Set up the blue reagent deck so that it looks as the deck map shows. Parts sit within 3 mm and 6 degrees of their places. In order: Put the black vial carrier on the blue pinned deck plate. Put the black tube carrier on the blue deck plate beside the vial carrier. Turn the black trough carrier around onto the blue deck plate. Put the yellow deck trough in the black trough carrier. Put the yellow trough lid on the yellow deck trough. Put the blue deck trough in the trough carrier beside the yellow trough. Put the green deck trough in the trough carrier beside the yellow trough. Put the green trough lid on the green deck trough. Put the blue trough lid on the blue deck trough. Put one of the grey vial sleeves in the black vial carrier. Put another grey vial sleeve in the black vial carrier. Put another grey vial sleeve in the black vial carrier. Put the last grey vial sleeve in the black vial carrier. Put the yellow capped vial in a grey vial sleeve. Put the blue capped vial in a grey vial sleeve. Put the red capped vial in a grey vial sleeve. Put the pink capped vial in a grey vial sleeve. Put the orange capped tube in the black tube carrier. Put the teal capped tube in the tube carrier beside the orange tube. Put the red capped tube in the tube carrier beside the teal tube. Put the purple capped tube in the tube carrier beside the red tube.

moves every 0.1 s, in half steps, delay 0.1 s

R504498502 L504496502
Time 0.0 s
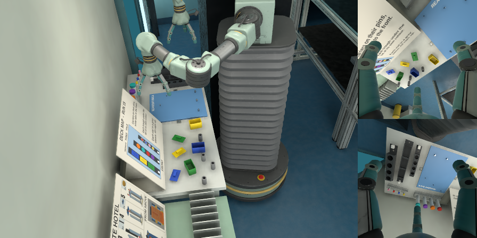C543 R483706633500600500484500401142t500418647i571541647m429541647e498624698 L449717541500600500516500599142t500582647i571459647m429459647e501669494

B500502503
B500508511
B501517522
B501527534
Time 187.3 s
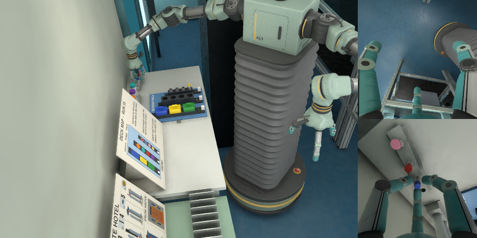C543 R407771643500600500557500418022t500481646i516509647m484510646e470684657 L597716442500600500424500565142t500582647i571459647m429459647e664668462

R504498500
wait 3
R504494500t500503501i496498500m503498501
Rt500504501
Rt500504500i495498500m504497500
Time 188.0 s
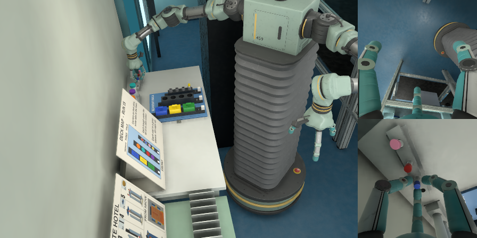C543 R407772643500600500557500418021t500481646i516509647m484510646e470684657 L597716442500600500424500565142t500582647i571459647m429459647e664668462

Rt500506500i495497500m505497500
Rt500505500i495497500m505497500
Rt500501500i497498500m503499500
Rt500503498i495497497m505497497
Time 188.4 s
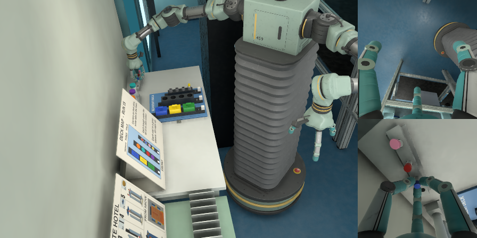C543 R407771643500600500557500418010t500487647i511506647m488507648e470684657 L597716442500600500424500565142t500582647i571459647m429459647e664668462

Rt500506497i492496495m508495495
Rt500506497
R502494502m507496496
R502482502i493497496
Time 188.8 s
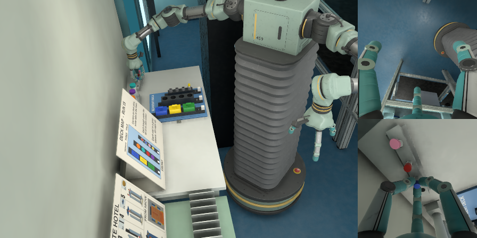C543 R407771643500600500557500418009t500487647i510506647m489506647e470684657 L597716442500600500424500565142t500582647i571459647m429459647e664668462

R504464501
R506434499
R510412497
R527406487498500502500
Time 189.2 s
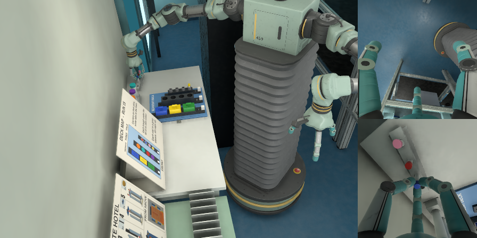C543 R407767643500600500557500418009t500487647i510506647m489506647e471681660 L597716442500600500424500565142t500582647i571459647m429459647e664668462

R549420474
R577448458
R598474446
R611492438500498498500
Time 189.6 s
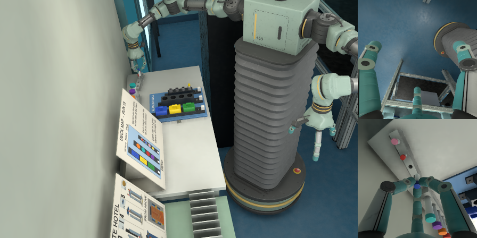C543 R414753639499600500557501418009t500487647i510506647m489506647e475671669 L597716442500600500424500565142t500582647i571459647m429459647e664668462

R615496435
R615496435
R613498438498498498500
R613498436498496498500
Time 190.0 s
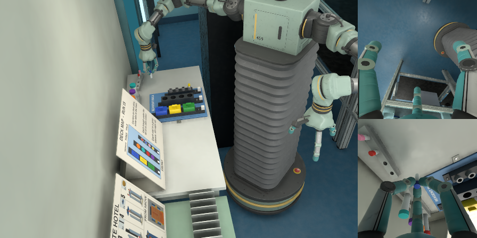C543 R433752627499600500557501418009t500487647i510506646m489506647e479665675 L597716442500600500424500565142t500582647i571459647m429459647e664668462

R613498438
R613498438
R610498440
R594498446
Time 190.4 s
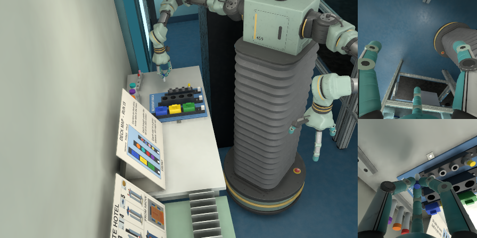C543 R453752616499600500559500419009t500487647i510506646m489506647e479664676 L597716442500600500424500565142t500582647i571459647m429459647e664668462

R573498459i494496497
R545504476
R523510489500498500500
R508520499
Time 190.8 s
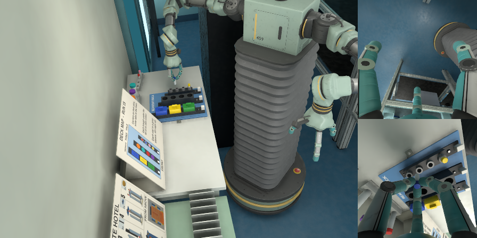C543 R467752608499600499559500419009t500487647i510506647m489506647e478668673 L597717442500600500424500565142t500582647i571459647m429459647e664668462

R504526500
R502520502
hold
hold
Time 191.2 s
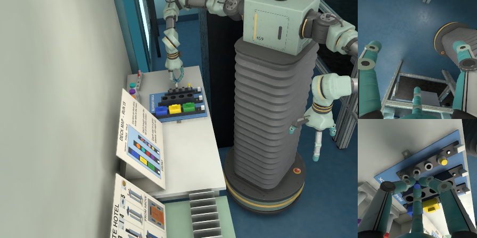C543 R468756607499600500560500420009t500487647i510506647m489506647e477670672 L597716442500600500424500565142t500582647i571459647m429459647e664668462

hold
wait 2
R500500502
hold
hold
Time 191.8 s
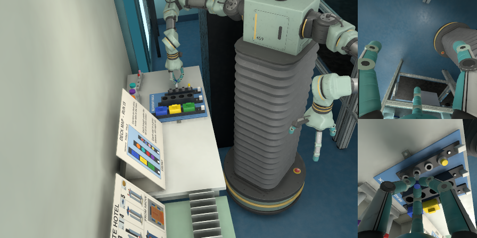C543 R468756607499600499560500420009t500487647i510506647m489506647e477670672 L597717442500600500424500565142t500582647i571459647m429459647e664668462

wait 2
R500498504498500498500
R501500506
R501504508
R502508504
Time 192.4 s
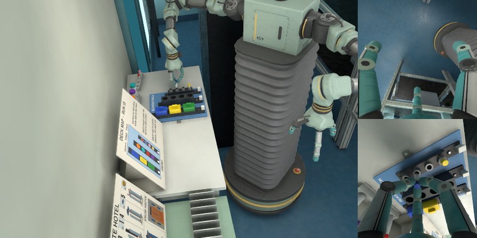C543 R467757607500600499560499420009t500487647i510506647m489506647e477669672 L597717442500600500424500565142t500582647i571459647m429459647e664668462

R502510502
R502512500
R502512502
R502510502
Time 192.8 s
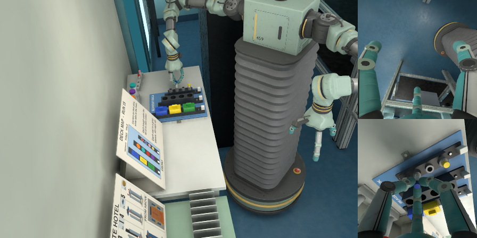C543 R467759608500600499560499420009t500487647i510506647m489506647e477670672 L597716442500600500424500565142t500582647i571459647m429459647e664668462

R502510502
R502510502
R502512502
R502510500
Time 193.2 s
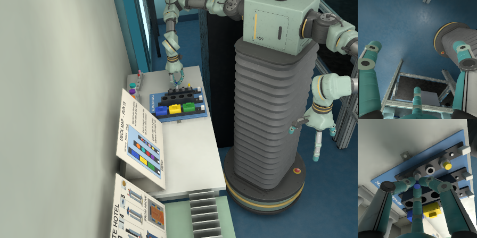C543 R468761608500600499560499420009t500487647i510506647m489506647e477671671 L597717442500600500424500565142t500582647i571459647m429459647e664668462

R502510500
R502510500
R500512502
R500512502
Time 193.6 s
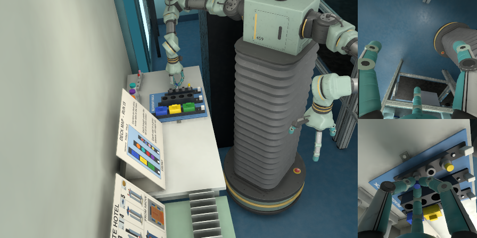C543 R468763608500600499560499420009t500487647i510506647m489506647e476672671 L597717442500600500424500565142t500582647i571459647m429459647e664668462

R502510502
R502510502
R502506502
hold
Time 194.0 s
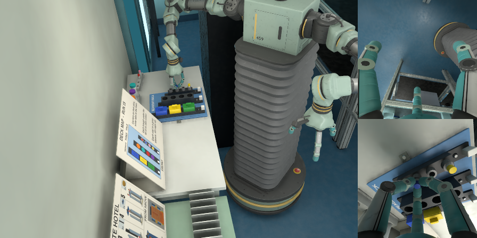C543 R468766608500600499560499420009t500487647i510506647m489506647e476673670 L597717442500600500424500565142t500582647i571459647m429459647e664668462

hold
Rt500504498i495498497m505496497
R502496502t500501499i498499499m502499499
R502494502t500499500i501500500m499500500
R502490502t500498500i502501500m498501500
R500480502t500497500i503502500m497502500
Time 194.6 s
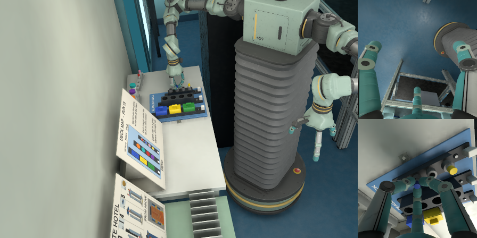C543 R468766608500600499560499420011t500486647i511506647m488507647e476674670 L597717442500600500424500565142t500582647i571459647m429459647e664668462

R498468502t500496500i504502500m496502500
R487456512i504503500m497502500
R473454524t500498500i503502500
R445466543500498500500
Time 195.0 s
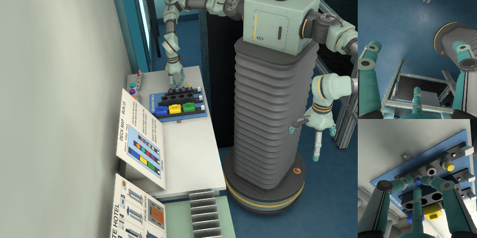C543 R467762608500600499560499420019t500482647i515508647m484509647e477671672 L597717442500600500424500565142t500582647i571459647m429459647e664668462

R423482560
R406494572500496500500
R399498577500494500500
R397498579500492502500
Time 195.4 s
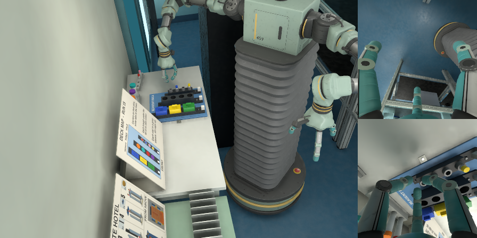C543 R455758617500600499561499420022t500481647i516509647m484509647e479665675 L597716442500600500424500565142t500582647i571459647m429459647e664668462

R397498579502490502500
R397496577502490502500
R397496577502490502500
R397496577500490502500
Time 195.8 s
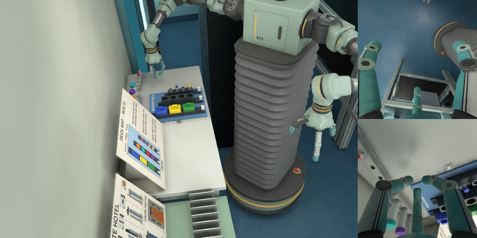C543 R436758631500600499565499424022t500481647i517509647m484509647e480664676 L597716442500600500424500565142t500582647i571459647m429459647e664668462

R399500577500492502500
R402508575500494502500
R410518570502496502500e467554448
R430528555502496502500
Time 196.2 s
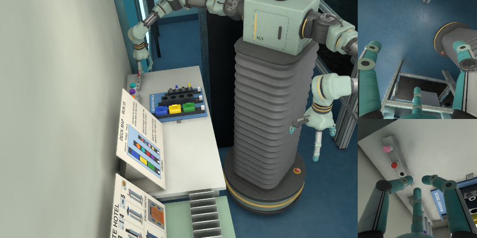C543 R418758645500600499568499427022t500481647i517509647m484509647e477670672 L597716442500600500424500565142t500582647i571459647m429459647e664668462

R450530538
R476522521
hold
hold
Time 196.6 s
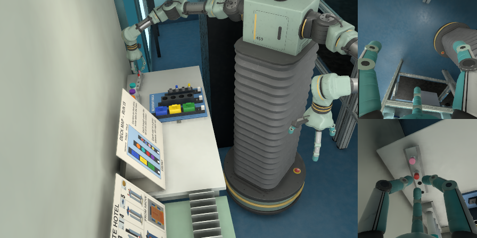C543 R407764653501600499570499428022t500481647i517509647m484509647e472678663 L597716442500600500424500565142t500582647i571459647m429459647e664669462

hold
hold
hold
hold
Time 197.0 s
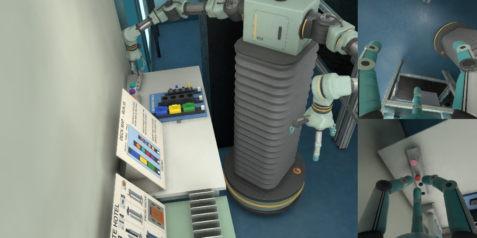C543 R407764653500600500570500428022t500481647i517509647m484509647e472678663 L597716442500600500424500565142t500582647i571459647m429459647e664669462

hold
R504496498
hold
hold
